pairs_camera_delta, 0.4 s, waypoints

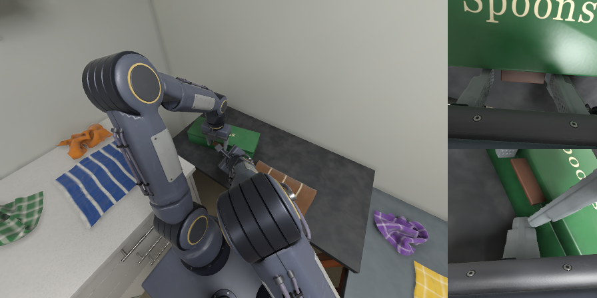R 6 19 745, -25 -23 94, 62 -79 -3, 0. L -30 -19 726, 1 62 79, 93 29 -24, 68. Base. Camera 629, 0 -61 -79

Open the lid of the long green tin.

R: position x=+0 y=+0 z=+0 grip=+1 | L: position x=+0 y=+0 z=+0 rotation rx=-0.1 ry=+0.0 rz=+0.0 grip=-28 | base forward=+0 left=+0 turn_left=+0.0
